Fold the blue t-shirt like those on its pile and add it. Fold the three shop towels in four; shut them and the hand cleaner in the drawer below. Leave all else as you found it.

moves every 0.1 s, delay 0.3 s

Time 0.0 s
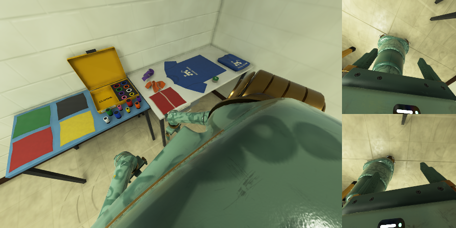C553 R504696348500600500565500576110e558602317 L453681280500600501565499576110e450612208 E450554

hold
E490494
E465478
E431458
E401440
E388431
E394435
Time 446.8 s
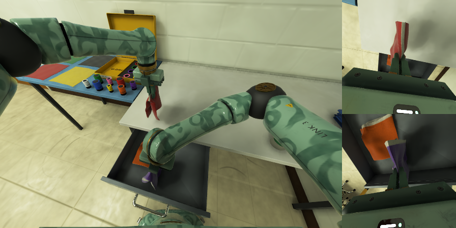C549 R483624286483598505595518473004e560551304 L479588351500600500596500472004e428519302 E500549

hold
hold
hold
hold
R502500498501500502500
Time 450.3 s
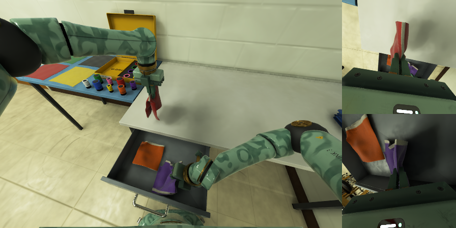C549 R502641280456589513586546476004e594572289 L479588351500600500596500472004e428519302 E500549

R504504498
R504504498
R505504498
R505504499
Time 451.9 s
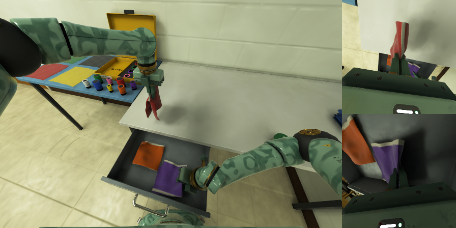C548 R509649278456589513585546476004e600575284 L479588351500600500596500472004e428519302 E500549

R503505498
R502503499
hold
hold
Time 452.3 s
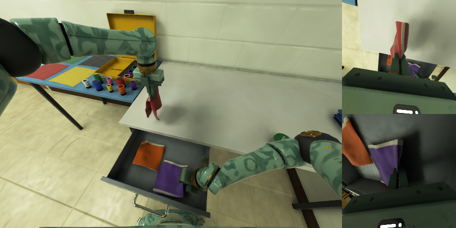C549 R510651278456589513585546476004e600576283 L479588351500600500596500472004e428519302 E500549

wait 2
R498499500500500500508
R497498501500500500520
R495497501
R495497501
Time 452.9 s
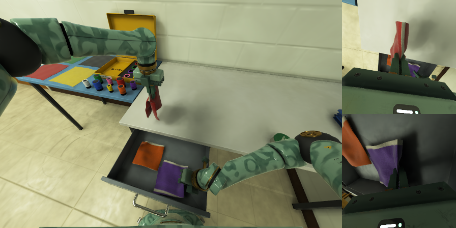C548 R510652278456589513585546476004e600576283 L479588351500600500596500472004e428519302 E500549

hold
hold
R500499500
hold
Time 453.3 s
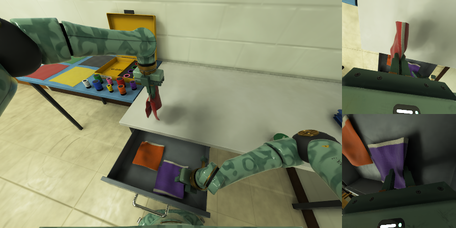C549 R508651278456589513585546476024e599576284 L479588351500600500596500472004e428519302 E500549

R500498499
R503494499
R507487498
R510479497
R513474497500500499510
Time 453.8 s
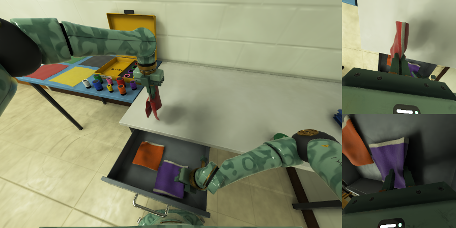C549 R509650278456589513585546476024e599575284 L479588351500600500596500472004e428519302 E500549

R515471499499500498500e512475504
R515470503499500496512
R514471506498500495500
R514471506498500495511
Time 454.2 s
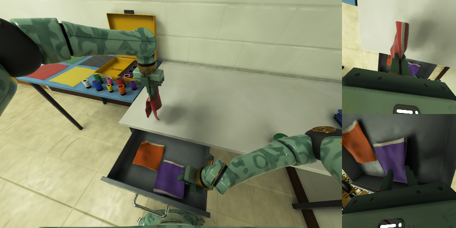C548 R514640278457589513586545476034e605568284 L479588351500600500596500472004e428519302 E500549

R514471506498500495500
R514472506499500494505
R512476505499499495500
R508483504499499497500
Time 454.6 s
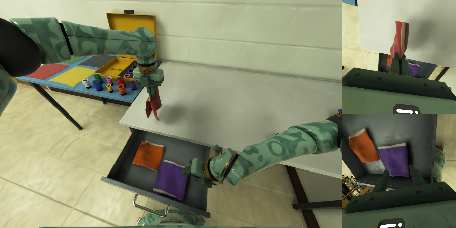C548 R520627280463592511589539474055e609556286 L479588351500600500596500472004e428519302 E500549

R504491503499500498500
hold
hold
hold
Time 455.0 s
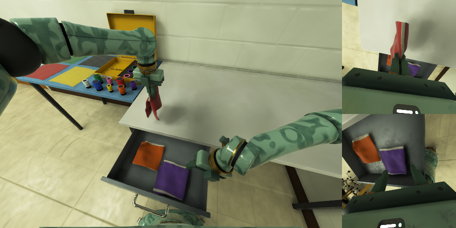C548 R524620282467594509590534475060e610548286 L479588351500600500596500472004e427519302 E500549

hold
hold
hold
B496501500
